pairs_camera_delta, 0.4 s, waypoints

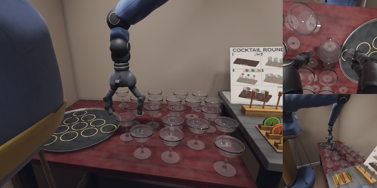R -71 69 722, 4 94 34, -98 -3 19, 104, tips 0 -64 177, 15 62 178, -15 62 178. Camera 446, -3 -94 -34

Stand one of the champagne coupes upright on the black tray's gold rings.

position x=+2 y=+31 z=+11 rotation rx=-0.1 ry=+0.0 rz=+0.0 grip=-13 thumb thumb_x=+0 thumb_y=+5 thumb_z=+0 index index_x=+0 index_y=-9 index_z=+0 middle middle_x=+0 middle_y=-9 middle_z=+0
